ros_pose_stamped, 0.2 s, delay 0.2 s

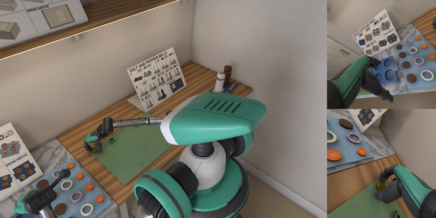R 614 127 23, -1 -1 -100, 87 50 -1, 38, tips 15 20 125, 24 73 126, 6 73 126, -10 41 66, -21 39 60. L 342 480 239, 0 0 -100, -96 -26 0, 96, tips 15 12 123, 21 -106 124, 4 -106 125, -13 -107 122, -28 -104 102. Base. Camera -231 478 1037, 52 -55 -65, -73 -69 0
right_pose: {position: {x: 0.6139, y: 0.1267, z: 0.0233}, orientation: {x: -0.500, y: -0.866, z: 0.005, w: 0.001}}
right_gripper: {position: 0.0384}
right_thumb: {thumb_x: 0.0146, thumb_y: 0.0199, thumb_z: 0.1248}
right_index: {index_x: 0.0236, index_y: 0.0734, index_z: 0.1257}
right_middle: {middle_x: 0.0065, middle_y: 0.0731, middle_z: 0.1257}
right_ring: {ring_x: -0.0097, ring_y: 0.0406, ring_z: 0.0660}
right_little: {little_x: -0.0209, little_y: 0.0394, little_z: 0.0597}
left_pose: {position: {x: 0.3421, y: 0.4801, z: 0.2386}, orientation: {x: 0.795, y: -0.606, z: 0.001, w: 0.001}}
left_gripper: {position: 0.0960}
left_thumb: {thumb_x: 0.0151, thumb_y: 0.0120, thumb_z: 0.1231}
left_index: {index_x: 0.0211, index_y: -0.1057, index_z: 0.1242}
left_middle: {middle_x: 0.0040, middle_y: -0.1062, middle_z: 0.1253}
left_ring: {ring_x: -0.0125, ring_y: -0.1069, ring_z: 0.1215}
left_little: {little_x: -0.0281, little_y: -0.1044, little_z: 0.1022}
base: {forward: 0.0000, left: 0.0000, turn_left: 0.000}

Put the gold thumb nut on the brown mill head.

right_pose: {position: {x: 0.6143, y: 0.1266, z: 0.0227}, orientation: {x: -0.500, y: -0.866, z: 0.004, w: 0.001}}
right_gripper: {position: 0.0300}
right_thumb: {thumb_x: 0.0146, thumb_y: 0.0258, thumb_z: 0.1248}
right_index: {index_x: 0.0235, index_y: 0.0684, index_z: 0.1257}
right_middle: {middle_x: 0.0065, middle_y: 0.0694, middle_z: 0.1255}
right_little: {little_x: -0.0206, little_y: 0.0395, little_z: 0.0599}
left_pose: {position: {x: 0.3422, y: 0.4801, z: 0.2389}, orientation: {x: 0.795, y: -0.606, z: 0.002, w: 0.001}}
